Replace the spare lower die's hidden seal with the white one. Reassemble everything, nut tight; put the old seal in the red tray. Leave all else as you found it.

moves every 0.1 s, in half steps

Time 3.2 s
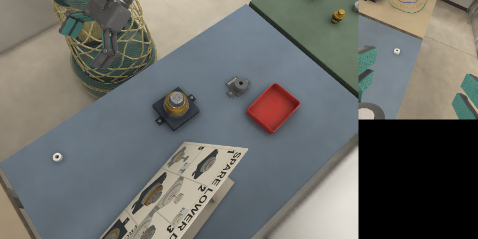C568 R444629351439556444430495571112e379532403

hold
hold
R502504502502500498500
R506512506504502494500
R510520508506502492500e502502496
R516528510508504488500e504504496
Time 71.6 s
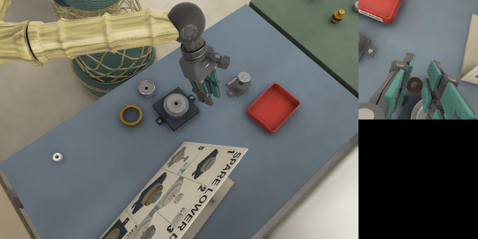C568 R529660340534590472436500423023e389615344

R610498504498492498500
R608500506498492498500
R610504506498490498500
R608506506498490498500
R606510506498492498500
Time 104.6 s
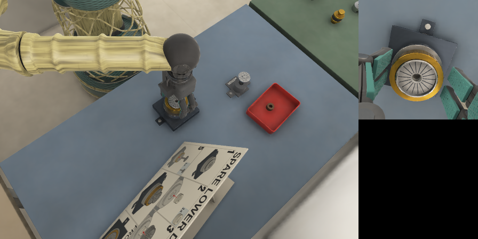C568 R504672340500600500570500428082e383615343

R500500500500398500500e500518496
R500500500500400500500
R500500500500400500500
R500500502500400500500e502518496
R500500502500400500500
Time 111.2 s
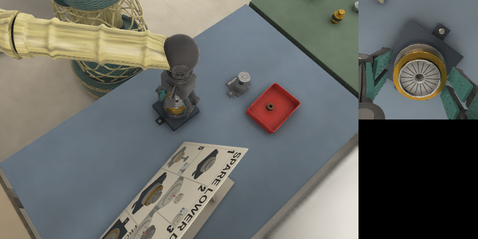C568 R504673340500600500416500555082e384601348

R500500502500400500500
R500500500500400500500e498524492
R500500500500398500500
R500500500500400500500
R500500500500400500500e498524492
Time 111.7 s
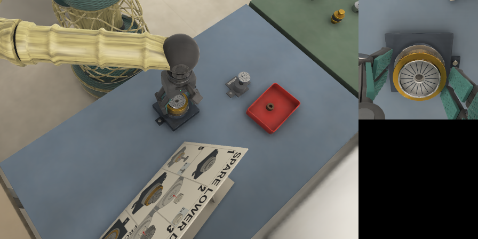C568 R504673341500600500412500453082e383606346

R502500500500400500500
R500502500500398500500
R500500502500398500500
R500498502500400500500e500524494
R502500502500400500500
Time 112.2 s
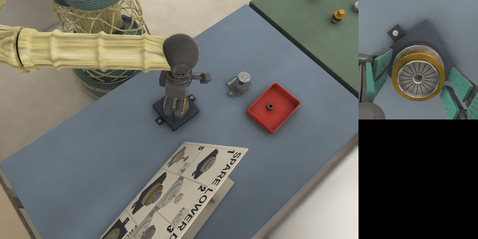C568 R504672341500600500488500401082e383612344

R500502500500400500500
R500498500500400500500
R500500502500398500500
R500502500500398500500
R500500500500400500500e500520496
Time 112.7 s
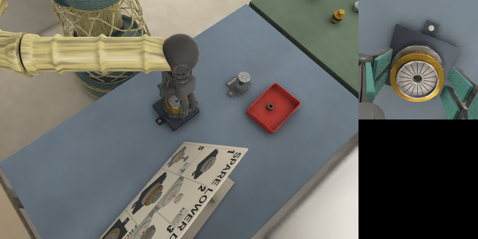C568 R504673341500600500575500434082e383616343

R500498502500400500500
R500500500500398500500
R500500500500398500500
R500500500500400500500e502514498
R500500502500400500500
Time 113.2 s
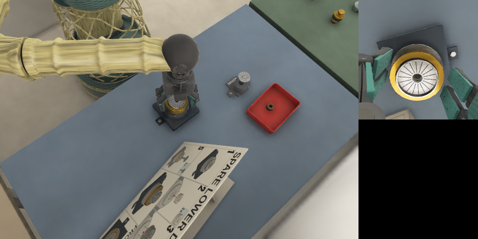C568 R504673341500600500597500525082e383620342

R500500500500400500500
R500500500500400500500e502512498
R502500502500400500500
R502500500500412500500
R500498500498430500500e502510498
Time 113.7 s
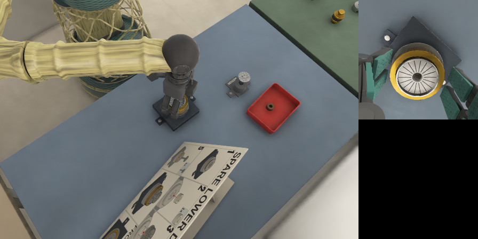C568 R504673341500600501539499592082e383623342

R500500502498458500500
R500500502500484500500
R500500500
hold
R500500500500500500471
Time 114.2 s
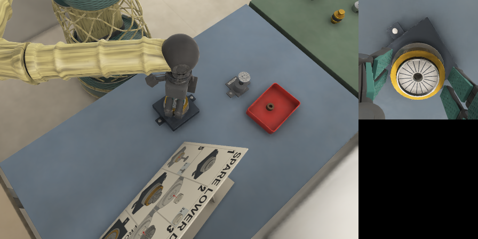C568 R504673341500600500520500598082e383624342

hold
hold
hold
R500500502500502500500
R500500502500522500500
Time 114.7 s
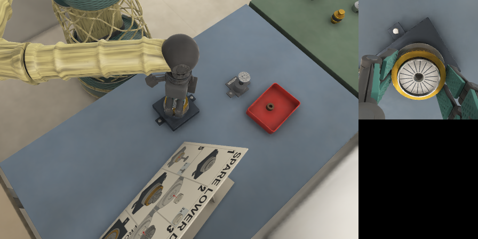C568 R504673340500600500521500598069e383624342

R500500502500550500500
R500500504500574500500
R500500504500592500500
R502500504500600500500e502492502
R502500504500602500500
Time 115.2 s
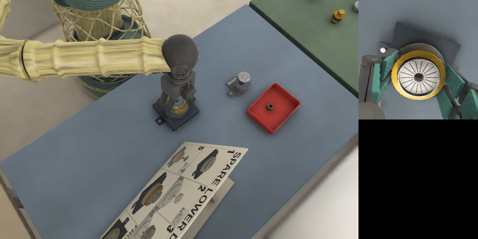C568 R503673340500600500580500560069e383622342

R502500504500600500500
R502500504500602500500e502488502
R502500504500604500500
R504500506500602500500
R504500506500602500500e502490502
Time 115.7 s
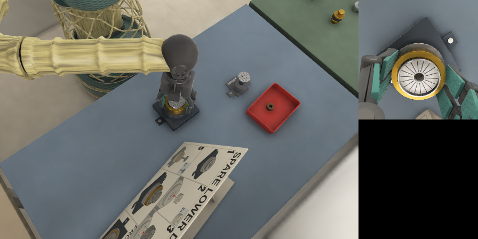C568 R503673340500600500595500469069e382618343

R504500504500602500500
R506500504500602498500
R506500504500602498500
R506500504500602498500
R506500504500602498500e502490502
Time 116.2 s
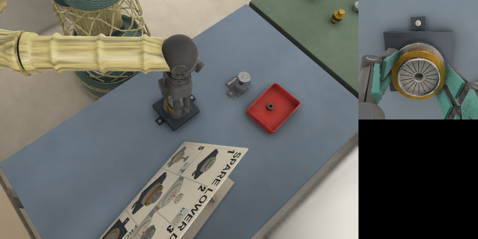C568 R503673340499600500529500404069e382614344

R508500502500602498500
R508500502498602498500
R508500502498602498500
R508500500498600498500
R508500500498602500500e504484506
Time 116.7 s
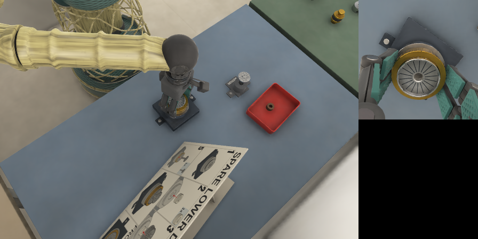C568 R503673341500600501438500422069e383609345

R506500500498604500500e504488504
R506500500498602500500
R506500498498600500500
R506500498498602500500
R506500498498602500500
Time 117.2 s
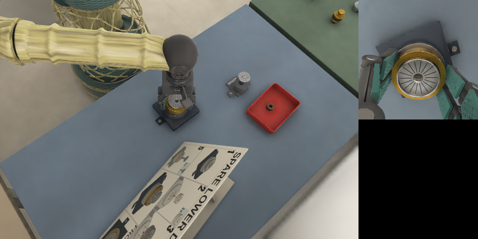C568 R503673341500600501400500507069e383604346

R504500498498602500500
R504500498498604500500e506476510
R504500498498602500500
R502498498500592500500
R502498500500578500500
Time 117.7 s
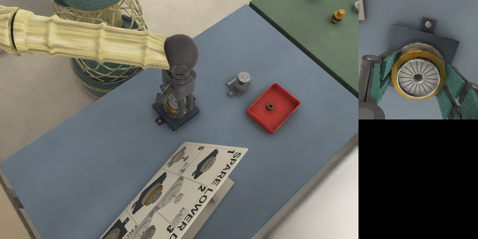C568 R503673341500600500440500580069e384597349

R502498500500554500500
R502498500500524500500
hold
hold
R502498500500500500513
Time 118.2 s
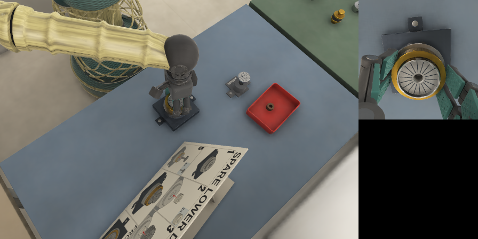C568 R503674341500600500469500595069e385595350

hold
hold
hold
R500500500500496500500e498508496
R500500500500474500500e496514494
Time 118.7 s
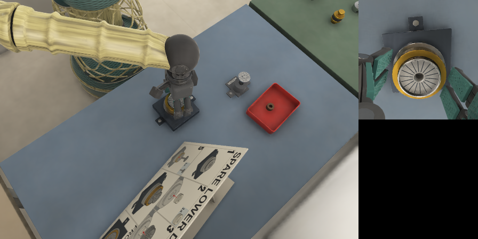C568 R504673341500600500468500595082e385596350

R500500500500446500500
R500500502498422500500
R500498502498408500500
R500500502500400500500e496528488
R500502500500398502500
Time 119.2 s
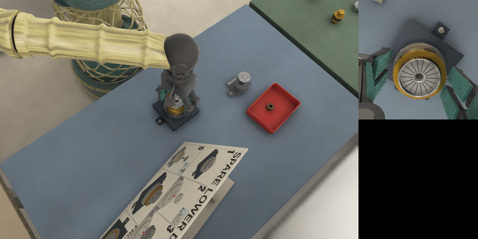C568 R504673341500600500412500548082e384601347

R500502500500400500500
R500500502500400500500
R500498500500400500500e498526492
R500500500500400500500
R500502500500400500500
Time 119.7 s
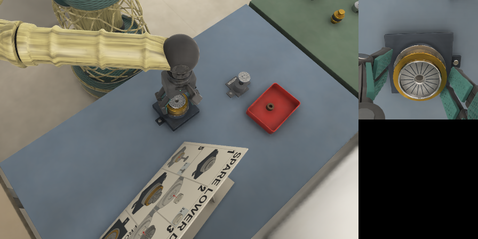C568 R504673341500600500411500455082e383608345

R500498502500400500500
R502500502500398500500
R502502500500400500500e500524494
R500500500500400502500
R500498502500400500500
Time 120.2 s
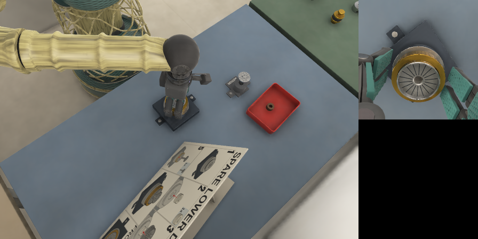C568 R504673341500600500486500401082e383613344

R500500502500400500500
R500500500500398500500e500518496
R500500500500398500500
R500500500500400500500
R500500500500400500500e502518496
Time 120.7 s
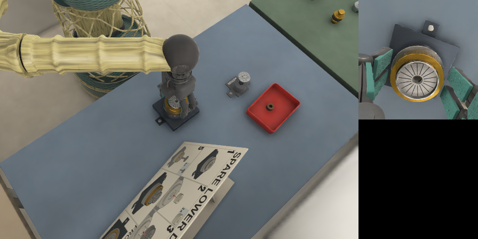C568 R504673341500600500567500426082e383616343

R500500500500400500500
R500500500500400500500
R500500502500400500500
R502500502500398500500e502514498
R502500500500400500500
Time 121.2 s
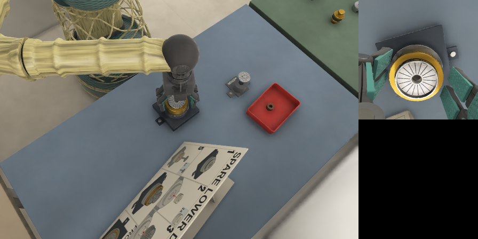C568 R504673341500600500597500523082e383621342

R500500500500402500500
R500500502498400500500e502514498
R500500500498400500500
R500500500500410502500
R500498500500428502500
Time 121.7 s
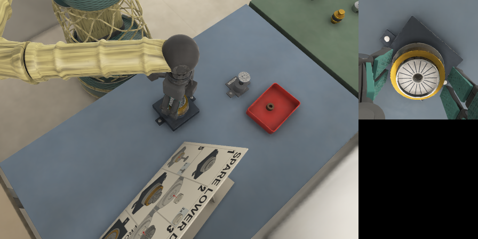C568 R504673340500600500541500591082e383623342

R500498502500454500500
R500500502500482500500
R500500500
hold
R500500500500502500471
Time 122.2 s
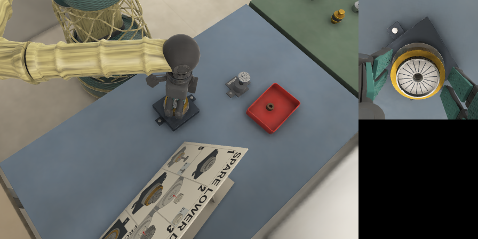C568 R504673341500600500520500598082e383624342

hold
hold
hold
hold
R500500502500518500500e500508498
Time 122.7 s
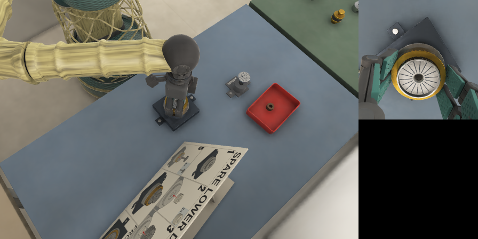C568 R504673340500600500521500598068e383624342

R500500502500546500500
R500500504500572500500
R502500504500588500500
R502500504500598500500
R502500504500602500500e500492502
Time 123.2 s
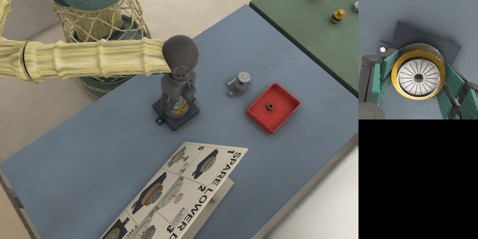C568 R503673340500600500578500562068e383622342

R502500504500600500500
R502500506500600500500
R504500506500600500500
R504500504500602500500e500490502
R504500504500602500500
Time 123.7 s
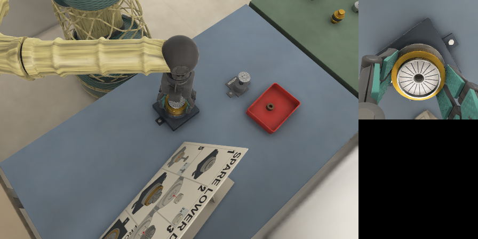C568 R503673340500600500596500472068e383619343

R504500504500600500500
R506500504500602500500e502490502
R506500504498602500500
R506500504498600498500
R506500504498600498500
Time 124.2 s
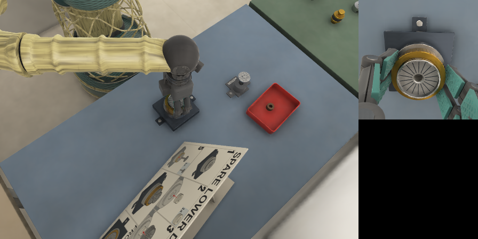C568 R503674340499600500541501409068e383615343

R506500504498602498500
R506500502498600498500e502486504
R508500502498602498500
R506498502498600498500
R506498502498600500500e504484504
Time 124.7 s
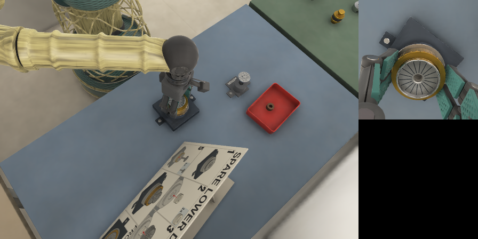C568 R503674341500600501441501419068e383610345

R506498502498602500500
R506498500498602500500
R506498500498600500500
R506498500498600500500
R506498500498602502500e508480508
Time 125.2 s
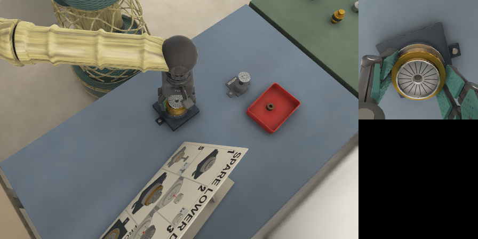C568 R503674341501600501400500502068e383605346

R506498500498602502500
R506498500498600502500
R504498500500602502500
R506498502500600500500
R504498502498584498500e502484506
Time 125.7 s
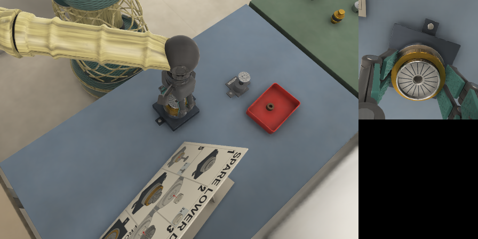C568 R503674341499600500441499580069e385598349

R506498502498562498500
R506498502500532498500
R504498502500514498500
hold
hold
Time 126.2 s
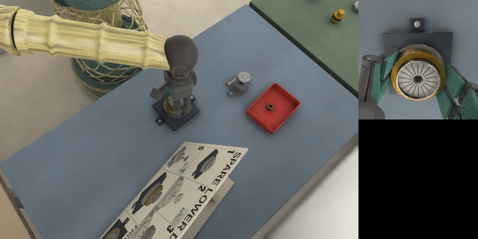C568 R503674341499600500463500593068e384597349

R504498502500506498517
hold
R504498502500506500500
hold
R500490500
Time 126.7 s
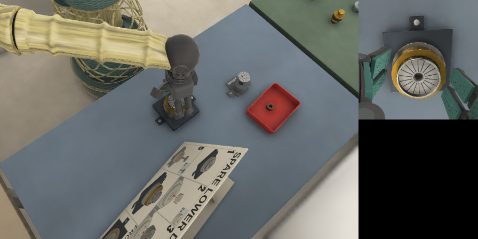C568 R504674341500600500465500594085e385597349

R500474500
R504456502498496498500
R516446506498484496500
R530448512496464494494
R548458518492442492500
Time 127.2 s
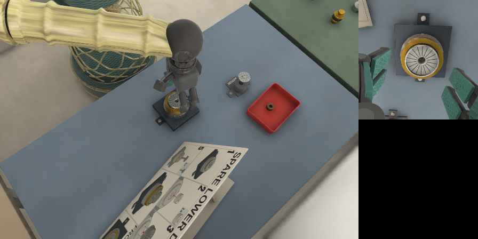C568 R507663342503600499453503588085e386593351

R562470522488430490491
R568480524486424490500
R568486526484422492500e536516502
R566492526482422492500
R566496524480422492495
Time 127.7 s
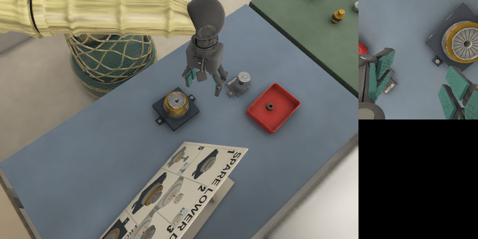C568 R525657348514599491407517534076e396595352

R568496524476422492500
R568498526474424494500
R568500526474424496500
R568502526472424496496
R566504524468426498500
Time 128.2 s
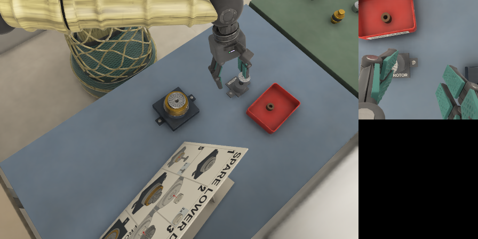C568 R542657354527595485408520465068e407598354

R564508524466428500496
R564516526468432500500e538520508
R552524520472444500500
R534534512480462500500
R516536506490482498500
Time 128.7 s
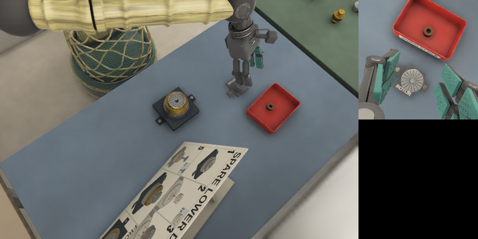C568 R558662361538590478448501415063e417602357

R506536502496492498500
R500526500
hold
hold
hold
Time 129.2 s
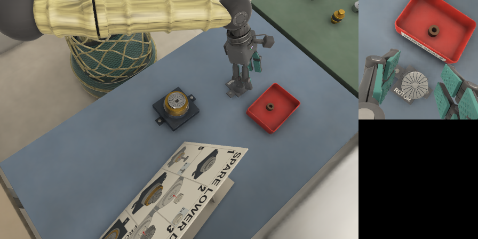C568 R559667361539589478451500413063e417605356

hold
R498500502
R498500502500500500460
R498500502500500500460
R500500500500500500463
R500500500
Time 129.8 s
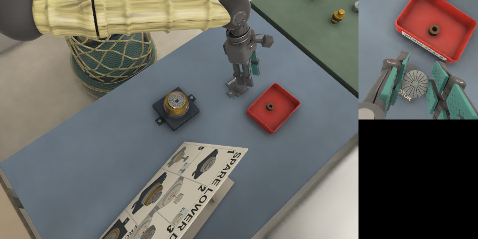C568 R559667361540589478451500413036e417605356

R500496500
R500482502
R500464502
R500448500
R496438498
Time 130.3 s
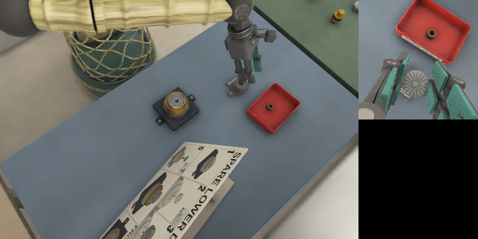C568 R559661361540589478451500413036e416601357

R482442494500504500500
R464450486500506500500
R440460476500508502500
R420472468502510502500
R412480464502512500500e418492476
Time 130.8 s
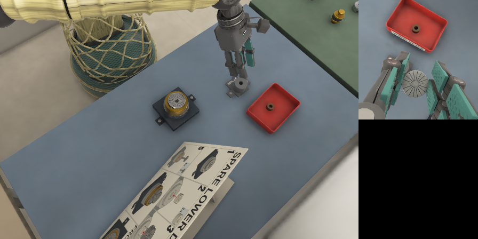C568 R546648356538589476446500416036e404594355

R410488462500512500500
R410496462500512502500
R410498464500512502500
R408498464500514502500
R410502464502514502500
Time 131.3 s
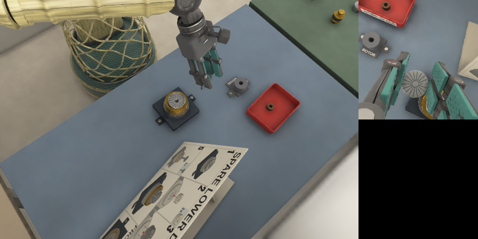C568 R521647346535589471436500423036e381593350

R418506466502512500500e424510490
R432508472500508500500e436512492
R452510480500506502500e458508496
R472510490500504502500
R488508496
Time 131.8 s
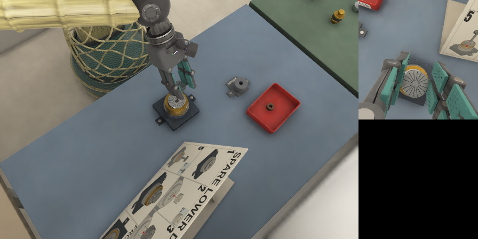C568 R505649339533589469431500428036e366595349

hold
hold
hold
R502506500
R500514500
R500518500
